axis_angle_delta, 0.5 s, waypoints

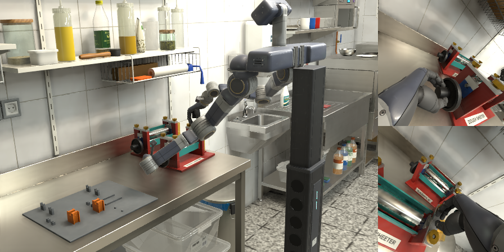R 582 -67 193, 3 0 -100, 100 7 3, 5, tips 15 36 124, 24 57 125, 7 56 124, -10 40 66, -21 39 60. L 555 251 80, 7 -94 -34, -100 -7 0, 22, tips 14 -29 124, 24 -66 125, 5 -66 125, -10 -43 56, -22 -42 51. Base. Camera -821 1602 768, 63 -73 -26, -76 -65 -3

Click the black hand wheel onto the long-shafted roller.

right position: -0.3 0.0 -1.2; rotation: -0.05 1.00 0.06 1.4; gripper: 0.8; thumb: 0.0 0.0 0.0; middle: 0.0 0.5 0.3; ring: 0.0 0.0 0.0; little: 0.0 0.0 0.0
left position: 0.1 -0.2 0.0; rotation: -0.71 0.25 0.66 0.4; gripper: 0.7; thumb: 0.2 -2.0 -0.6; index: -0.1 1.0 -0.3; middle: 0.0 1.0 -0.4; ring: 0.0 0.0 0.0; little: 0.0 0.0 0.0
base: 0.0 0.0 0.0
